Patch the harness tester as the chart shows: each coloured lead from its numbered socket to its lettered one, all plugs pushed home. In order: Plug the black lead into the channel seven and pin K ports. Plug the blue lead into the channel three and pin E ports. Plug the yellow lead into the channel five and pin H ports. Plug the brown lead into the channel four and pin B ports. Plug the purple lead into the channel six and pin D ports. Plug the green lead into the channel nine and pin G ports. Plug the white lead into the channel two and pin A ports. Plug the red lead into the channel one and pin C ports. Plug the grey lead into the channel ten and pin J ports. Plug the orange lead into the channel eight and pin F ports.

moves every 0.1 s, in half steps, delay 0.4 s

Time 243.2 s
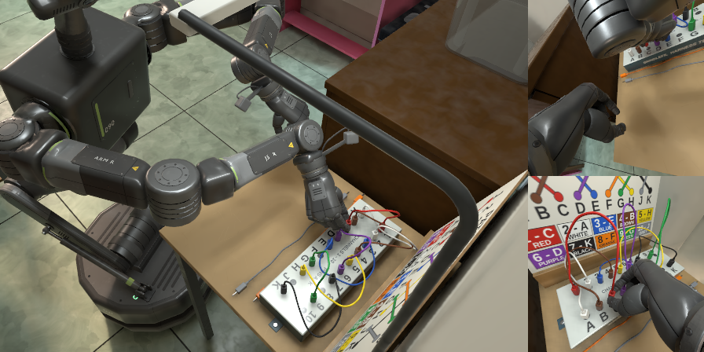C552 R548703378552585495491500400001t515535624i516557626m507545563r490543555l478542550e461653362 L518693432500600500406500534009t515470625i515437625m507456574r490460566l478461559e503649520

Rt501519493i503479491
Rt501520493
Ri504479491
R498502499
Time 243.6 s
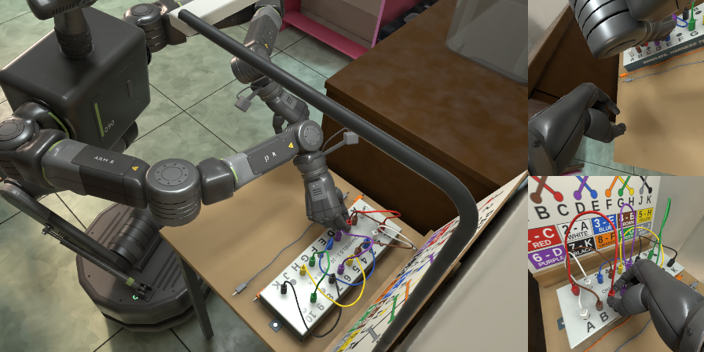C552 R548703378552585495491500400001t516535624i517557626m507545562r490543555l478542550e461653363 L518693432500600500406500534009t515470625i515437625m507456574r490460566l478461559e503649520

R498492499
R497490497
R497490495t501517494i503482493
R495494493t501512497i502487496
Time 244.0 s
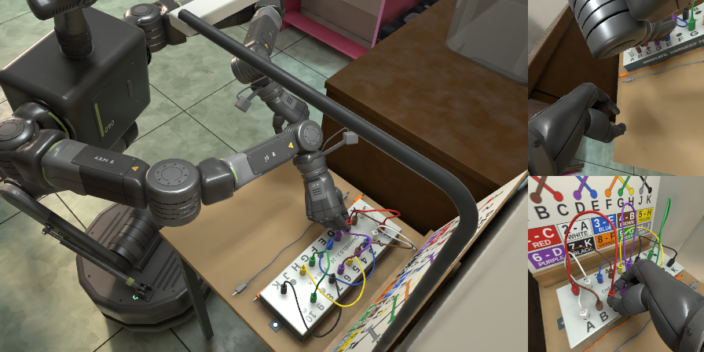C552 R548703378552585495491500400000t516535624i517556626m507545562r490543555l478542550e461653362 L518693432500600500406500534009t515470625i515437625m507456574r490460566l478461559e503649520

R497500495t501510497i502489496
R497506497
R498510499i502488496
R497508500
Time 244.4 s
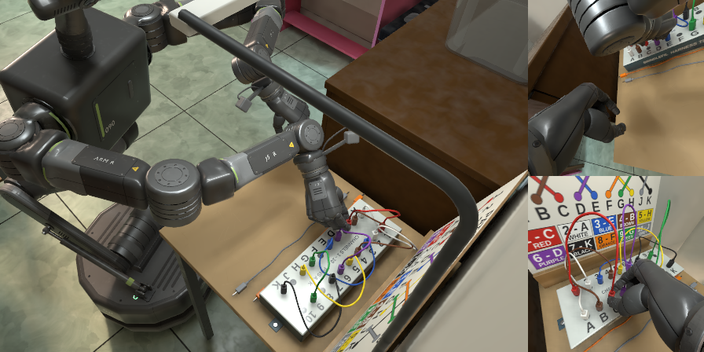C552 R548702378552585495491500400001t515535624i516556626m507545562r490543555l478542550e461652362 L518694432500600500406500534009t515470625i515437625m507456574r490460566l478461559e503649520

R497508500t501513496i502486495
Rt501515495i503484494
Rt501517494i503482493
Rt501519493i503480492
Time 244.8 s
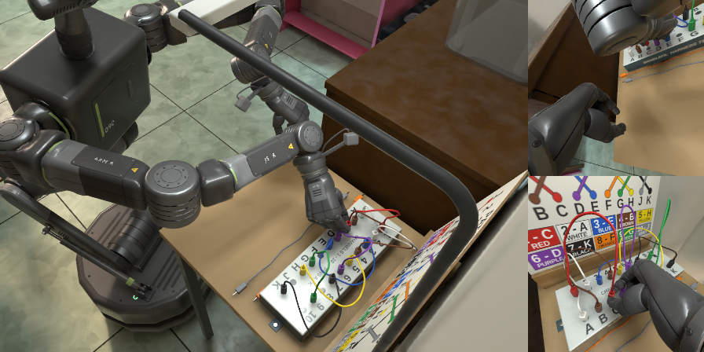C552 R548703377552585495491500400002t515535625i516557626m507545562r490543555l478542550e460653362 L518693432500600500406500534009t515470625i515437625m507456574r490460566l478461559e503649520

Rt501520493i503479491
Rt502521492i504478490
hold
R498504499
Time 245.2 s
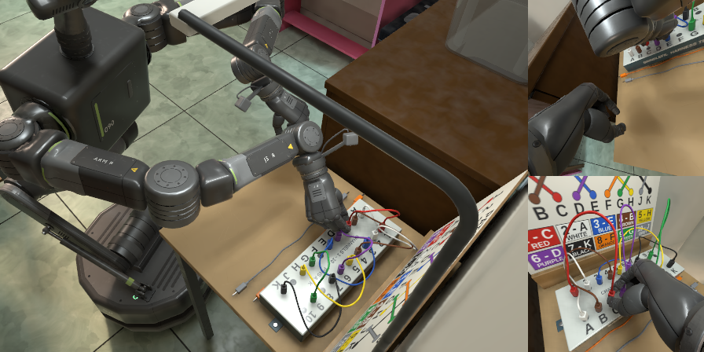C552 R548703377552585495491500400001t516535624i516556626m507545562r490543555l478542550e460653362 L518693432500600500406500534009t515470625i515437625m507456574r490460566l478461559e503649520

R497496497
R497490500
R499488504
R500492510t503515495i501484494
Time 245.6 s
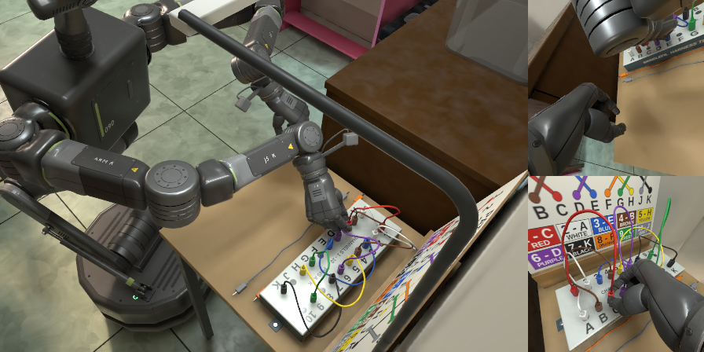C552 R548703377552585495491500400000t515535624i519556626m507545562r490543555l478542550e460653362 L518693432500600500406500534009t515470625i515437625m507456574r490460566l478461559e503649520

R498498509t502510497i500489496e502512510
R496504505e501520506
R497510500e500522503
R497510497e502520501
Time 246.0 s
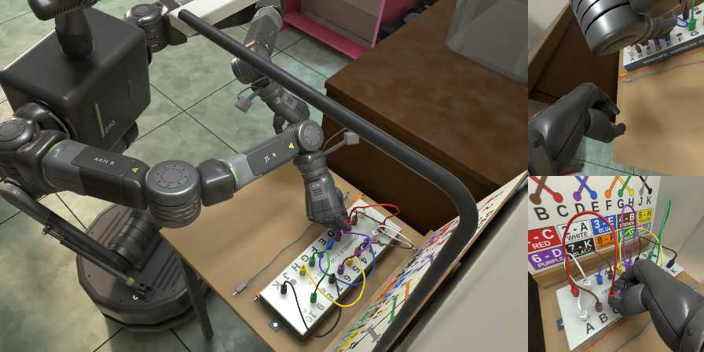C552 R548702378552585495491500400000t514536624i518556626m507545562r490543555l478542550e461652362 L518694432500600500406500534009t515470625i515437625m507456574r490460566l478461559e503649520

Rt502512497i501487496
Rt502514496i502485495
Rt502516495i502483494
Rt502518494i503482493
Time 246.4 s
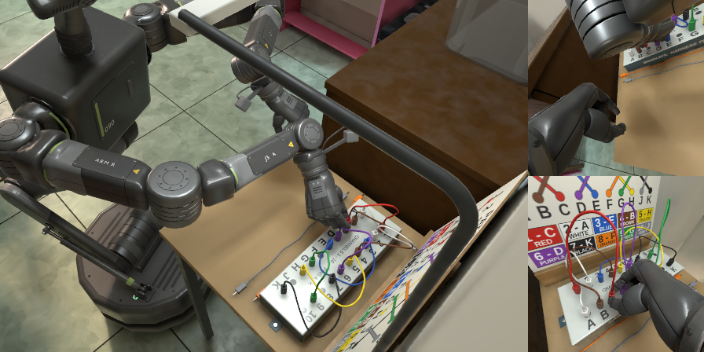C552 R548703379552585495491500400001t514535624i517557626m507545562r490543555l478542550e461655363 L518693432500600500406500534009t515470625i515437625m507456574r490460566l478461559e503649520

Rt503520493i504480492
Rt503522492i504478490
R497504500
R497496500
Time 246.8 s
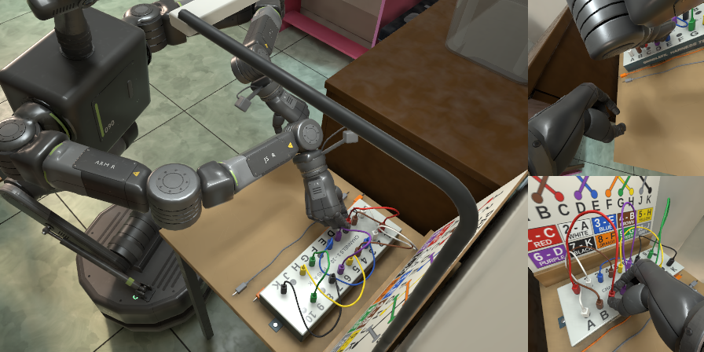C552 R548703379552585495491500400001t514535625i516556626m507545562r490543555l478542550e461656363 L518693432500600500406500534009t515470625i515437625m507456574r490460566l478461559e503649520

R498490499i503479491
R501490493t503521492i502480491
R502494491t504515495i502486494
R501500493t504511497i502490496
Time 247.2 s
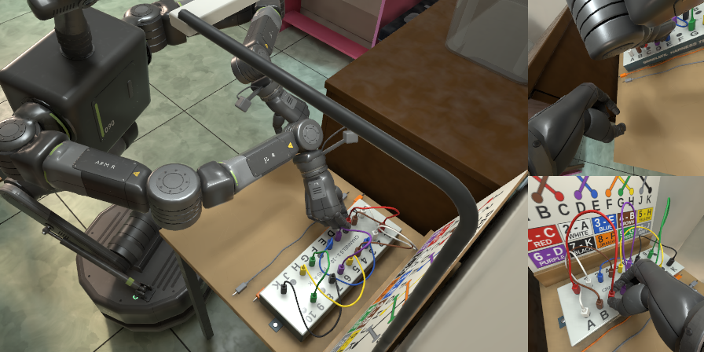C552 R548703379552585495491500400001t514535625i518555626m507545562r490543555l478542550e461656363 L518693432500600500406500534009t515470625i515437625m507456574r490460566l478461559e503649520

R498506496t502511497i500489496
R497510497t502511497
R497510500
R497508500t502512496i502487495
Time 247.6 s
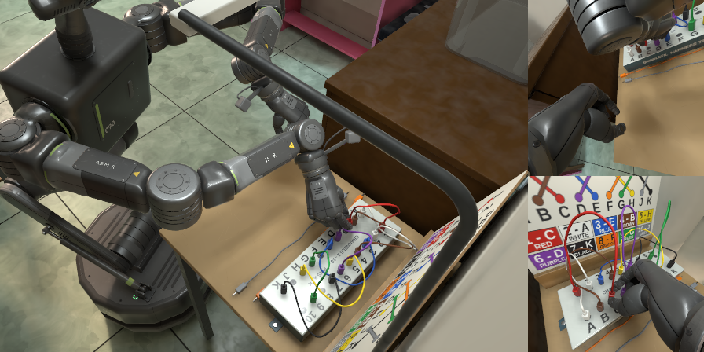C552 R549702378552585495491500400001t514535624i517556626m507545562r490543555l478542550e461656362 L518693432500600500406500534009t515470625i515437625m507456574r490460566l478461559e503649520

Rt502514496i503485495
Rt502517495i503483494
Rt502519494i503481493
Rt502521492i503479491
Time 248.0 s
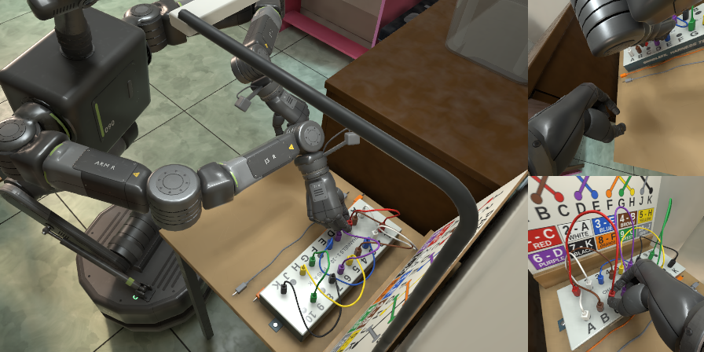C552 R549703378552585495491500400001t515535625i516557626m507545562r490543555l478542550e461656362 L518693432500600500406500534009t515470625i515437625m507456574r490460566l478461559e503649520

Rt502522492i504478491
hold
hold
R498498499
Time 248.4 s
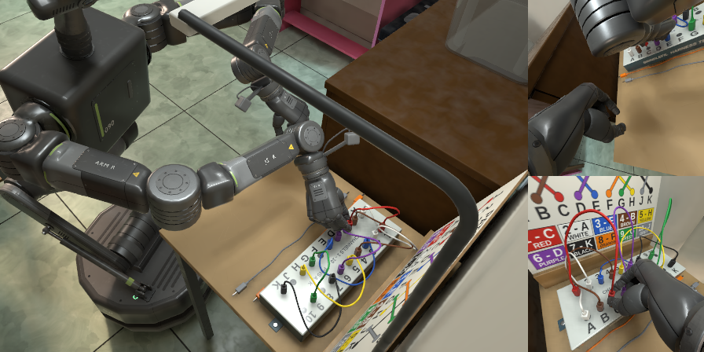C552 R549703378552585495491500400001t515535625i516556626m507545562r490543555l478542550e461657362 L518693432500600500406500534009t515470625i515437625m507456574r490460566l478461559e503649520

R498490499
R493490499
R487490500t502517494i503482493
R487498500t502511497i502488496
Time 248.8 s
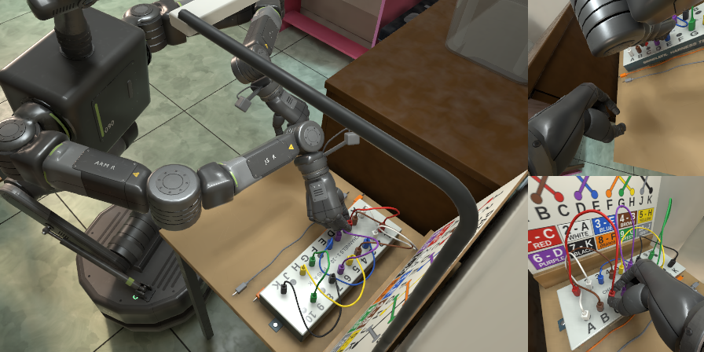C552 R549703378552585495491500400000t515535625i516556626m507545562r490543555l478542550e461657362 L518693432500600500406500534009t515470625i515437625m507456574r490460566l478461559e503649520

R493504499
R496510499
R497510500
hold
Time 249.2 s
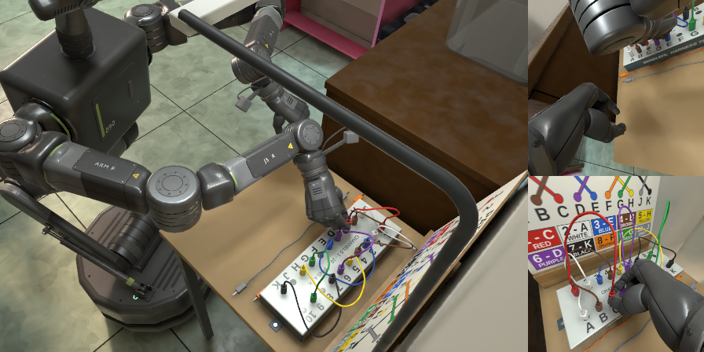C552 R548702378552585495491500400001t514535625i516556626m507545562r490543555l478542550e460656361 L518693432500600500406500534009t515470625i515437625m507456574r490460566l478461559e503649520

Rt502513496i502487495
R498502499t502515495i503485494
Rt502517494i503483493
Rt502519494i503481493
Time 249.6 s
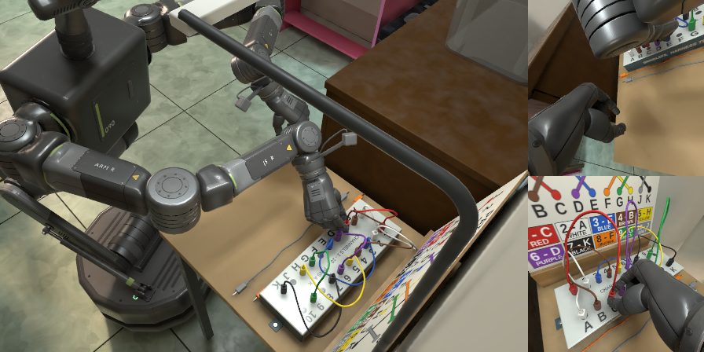C552 R547704378552585495491500400002t514534625i516556626m507545562r490543555l478542550e460657361 L518693432500600500406500534009t515470625i515437625m507456574r490460566l478461559e503649520

Rt502520493i503480492
Rt503522492i504478491
Ri504477490
R498502499t504527489i505472487
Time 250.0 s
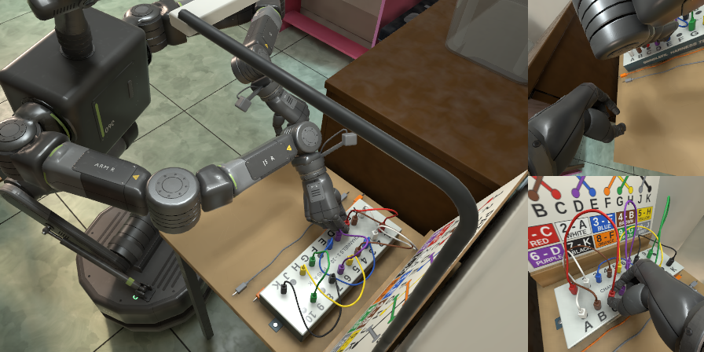C552 R547704378552585495491500400001t514535625i516556626m507545562r490543555l478542550e460657361 L518693432500600500406500534009t515470625i515437625m507456574r490460566l478461559e503649520

R500508500t504529488i505471486
R500514500
R497518500
R497518500
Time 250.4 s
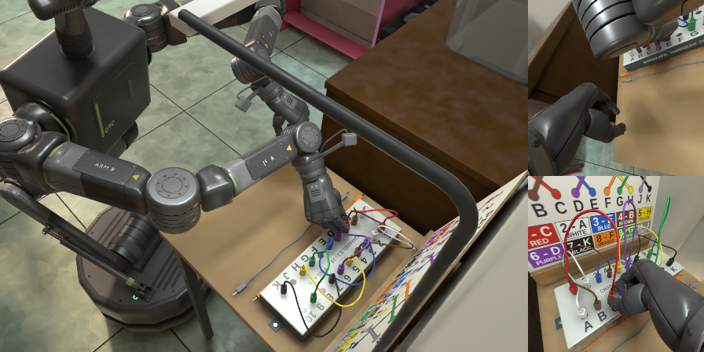C552 R547704378552585495491500400001t514535625i517556626m507545562r490543555l478542550e460657361 L518693432500600500406500534009t515470625i515437625m507456574r490460566l478461559e503649520

R498520499
R500522497
R503522500
R502520501
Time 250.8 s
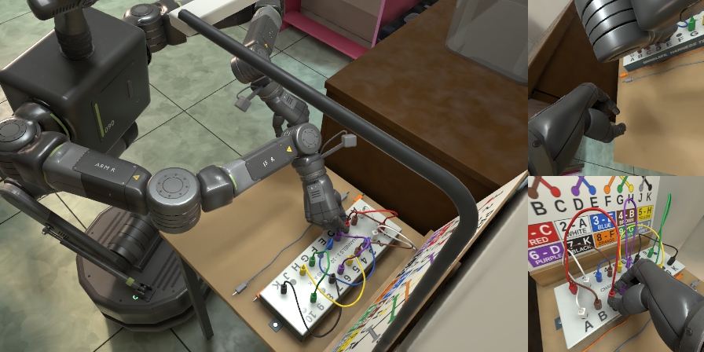C552 R548705378553585495491500400000t514535625i516555626m507545562r490543555l478542550e460658362 L518693432500600500406500534009t515470625i515437625m507456574r490460566l478461559e503649520

R499516504
R496516505
R496510502
R494506501
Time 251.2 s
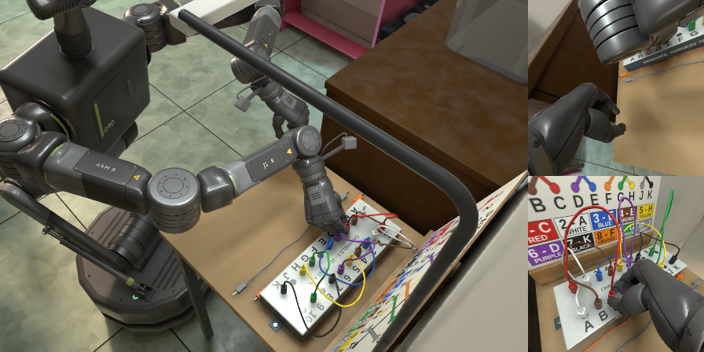C552 R548707378552585495491499400000t514535625i516555626m507545562r490543555l478542550e460659362 L518693432500600500406500534009t515470625i515437625m507456574r490460566l478461559e503649520

R496498499
R497494500e502490501
hold
Rt503527489i505473487
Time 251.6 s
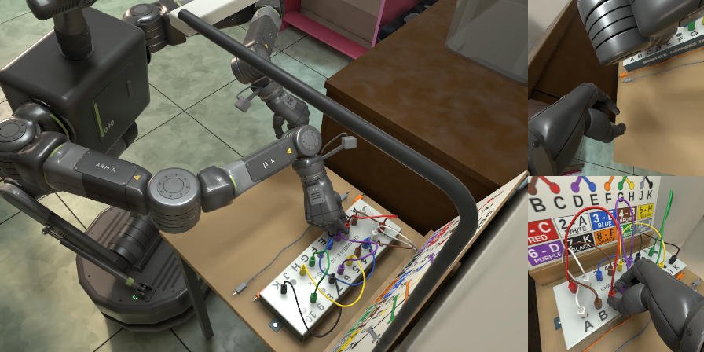C552 R548706378552585495491499400000t515535625i516556626m507545563r490543555l478542550e460659362 L518694432500600500406500534009t515470625i515437625m507456574r490460566l478461559e503649520

Rt503519493i504480492r500501500
Rt502516495i503483494
hold
Rt502514495i503485494m500499501r500500501l500500501 Lt500505499i500494500
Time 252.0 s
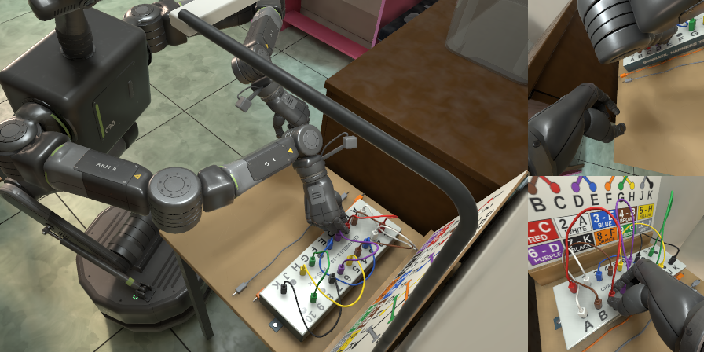C552 R548706378552585495491500400000t514535625i516556626m507545563r490543555l478542550e460658362 L518693432500600500406500534009t515470625i515437625m507456574r490460566l478461559e503649520

R497496500500502500500t502507498i501493497m500499505r500498503l501498502 Lt500511499i500489500
Rt501498499i499503498m500497508r500499505l501497505 Lt500516500i499484500
Rt501495500i499506499m500500507r500498505l501498508 Lt500518500i499483500
Rt501495500i499506499m499500508r500499504 Lt500518500i500482500
R495498496i499506499m499501507r500500502 Lt500515500i500485500
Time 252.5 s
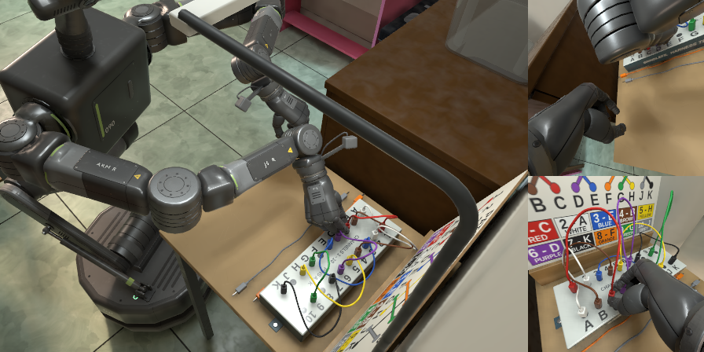C552 R548706378552585495491500400001t514535625i516557627m507545563r490543556l478542551e460658362 L518693432500600500406500534012t515473624i515434625m507456574r490460566l478461559e503649520

R493492497i499505500r500500502
R488480498m500501503r500500502
R482458503501500498500r500500502
R474434510r500500502
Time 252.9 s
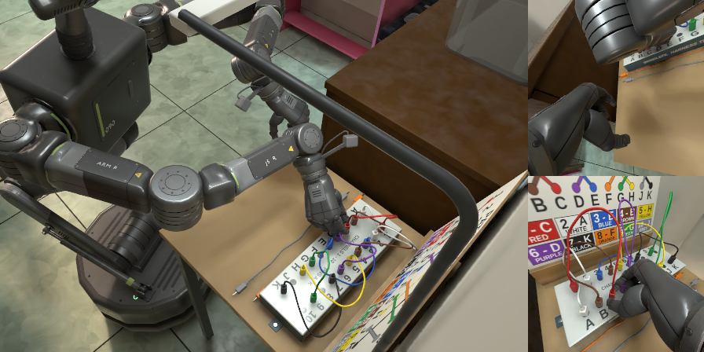C552 R548706379552585495491500400007t515531624i516561625m506543573r490541562l478539559e461658363 L518693432500600500406500534045t515494624i515412625m507456574r490460566l478461559e503649520

R470424517m500500498
R471422523i500499500r500499501e498458496
R475432518i500498500r500499501e498460499
R481446513m500499498
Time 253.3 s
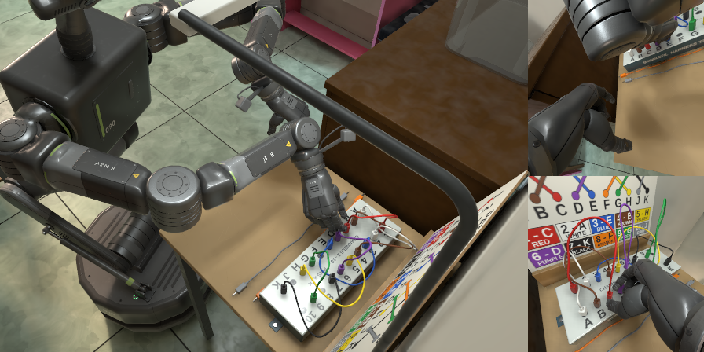C552 R546701379552585495491500400010t515530624i515565625m506544577r490541564l478539559e460656361 L518693432500600500406500534055t515501624i515406625m507456574r490460566l478461559e503649520

R487470507m500499499
R493488502
hold
hold
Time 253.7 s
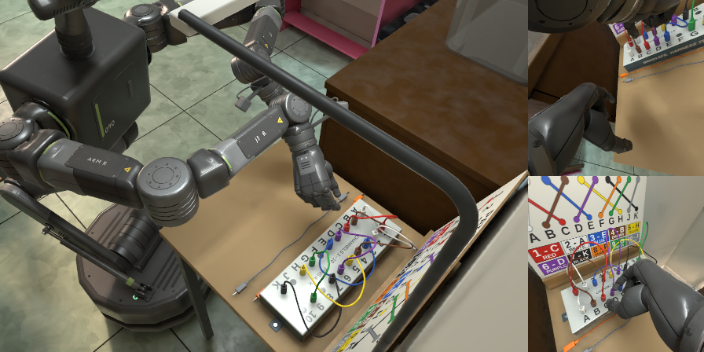C552 R541686383552585495491500400009t515530624i515564625m506544575r490540566l479539559e460648359 L518693432500600500406500534055t515501624i515406625m507456574r490460566l478461559e503649520

hold
R482496488t500497500i500503500
R463498475t500491500i500509500
R440500459500498500500t500486500i500514500
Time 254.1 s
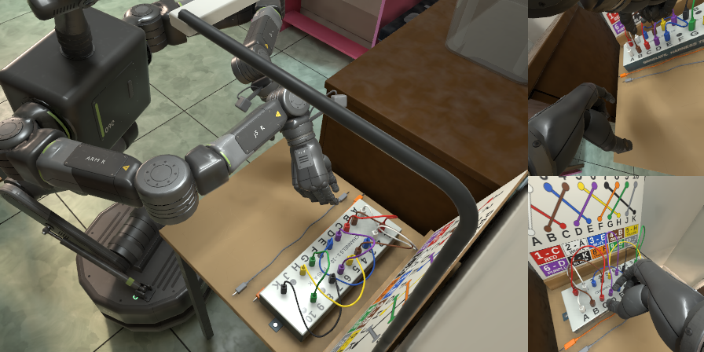C552 R540684384552585495491500400009t515530624i515563625m506544575r490540566l479539559e459646359 L518693432500600500406500534055t515501624i515406625m507456574r490460566l478461559e503649520

R425502449t500483500i500517500 L498498496
R415512446500492503500t500483500i500518500e448506411 L506502489496496502500
R414526451502486504500t500483500i500517500e441510414 L516506480490490502500
R413538455502482504500e434518416 L529512467482484503500
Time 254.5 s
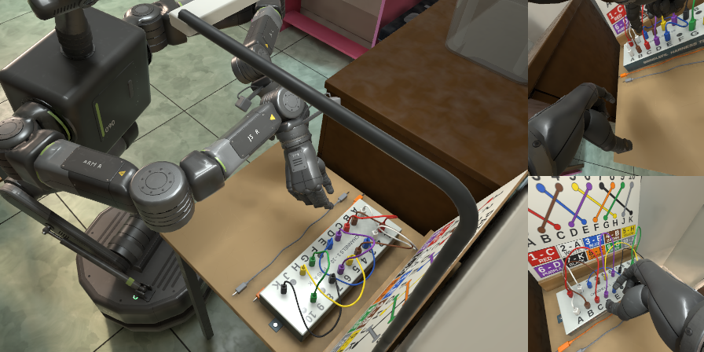C552 R535684381552585495491500400017t515525625i515569625m506543575r490540566l479539559e458646355 L518693432500600500406500534055t515501624i515406625m507456574r490460566l478461559e503649520

R412544459503480503500e428522418 L537516458476478504500
R413546461503478503500 L541520453472476506500
R415546462505476504500 L543518450471476504500
R413544461503476505500 L545518451471476504500e506526474
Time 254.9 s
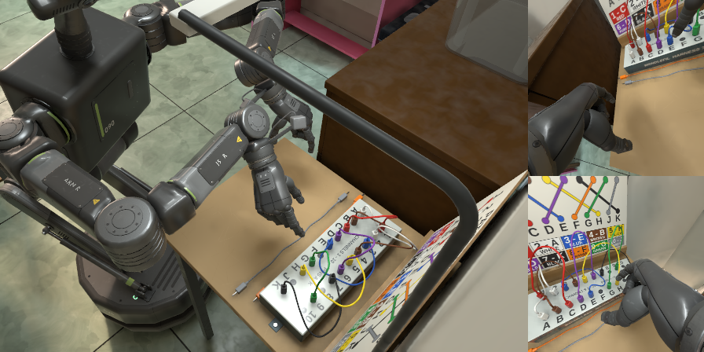C552 R519687371552586500498501400049t515503625i515591625m506543575r490540566l479539559e448648338 L521694429499600495405500530055t515501624i515406625m507456574r490460566l478461559e503650519

R418542464502478504500 L542518452472474503500e506524471
R433534471502482501500 L542520454472474503500
R454524481502488501500 L541520453473476504500
R476512491502494501500 L533516462476482504500
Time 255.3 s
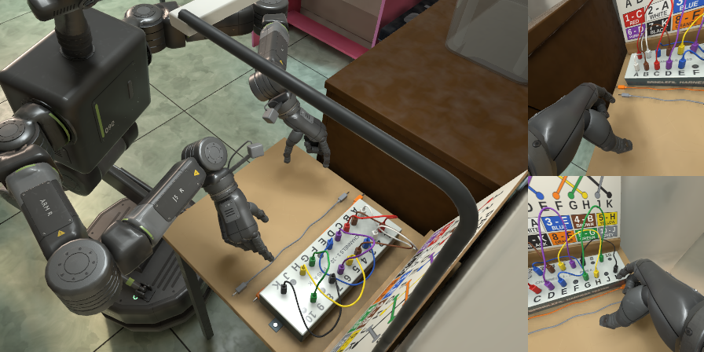C552 R501697363550586510514503401054t515500625i515594625m506543575r490540566l479539559e431653322 L530699418497597475401500513055t515501624i515406625m507456574r490460566l478461559e505656514

R491502498 L524510473482486503500
L513504490
L503500497
hold
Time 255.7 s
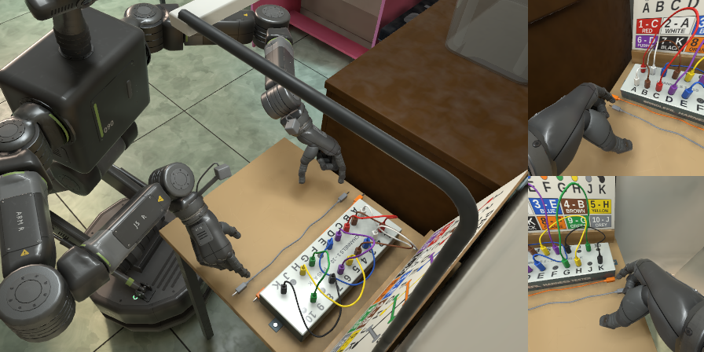C552 R489703358547587516525504403054t515500625i515594625m506543575r490540566l479539559e415656313 L538703408500590457400498496055t515501624i515406625m507456574r490460566l478461559e506662508

hold
hold
hold
hold
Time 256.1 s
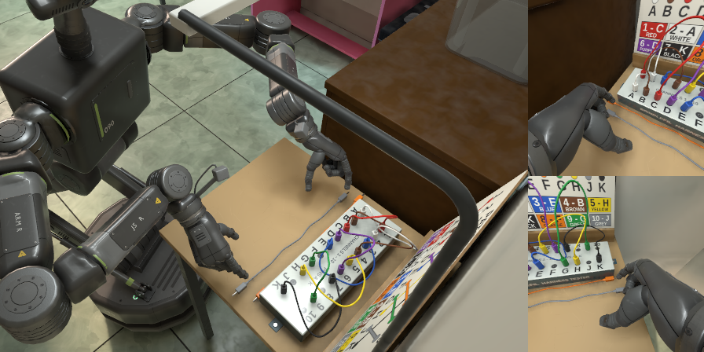C552 R488704358547587517526505403054t515500625i515594625m506543575r490540566l479539559e413656312 L541704405501588452400496492055t515501624i515406625m507456574r490460566l478461559e506664505

R500498503 L499496504
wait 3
R500516500 L500512500
R501534498 L501528498
R503550497e503520503 L503546497e498520493
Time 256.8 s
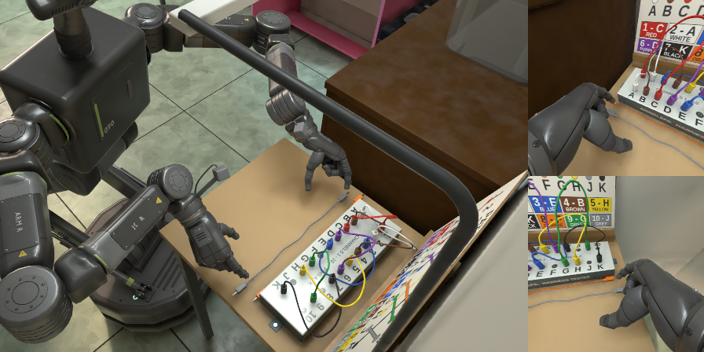C552 R489704358547587517526505403054t515500625i515594625m506543575r490540566l479539559e414656312 L541704406501588452400496492055t515501624i515406625m507456574r490460566l478461559e506664505

R504554495 L504552495498500499500e498522493
R503546497 L503548497
R498534499 L501534498
R493520505 L497522503
